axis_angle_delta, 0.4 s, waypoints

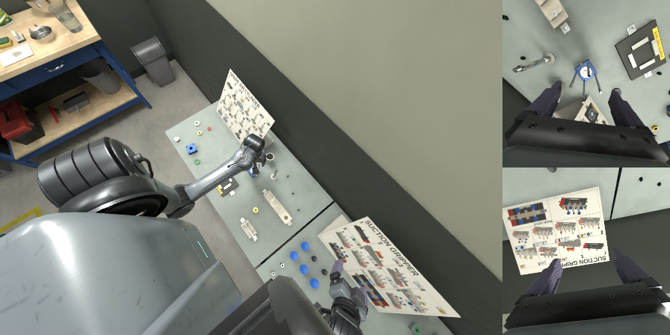R 363 -300 314, 71 0 -71, 0 100 0, 94. L 383 279 170, 0 0 -100, -72 69 0, 88. Base. Head 53 71. Camera 191 42 985, 19 26 -95, 80 -60 0

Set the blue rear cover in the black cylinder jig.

right position: 0.0 0.0 0.0
left position: 0.1 0.0 -7.4; rotation: -0.58 0.80 -0.17 0.1
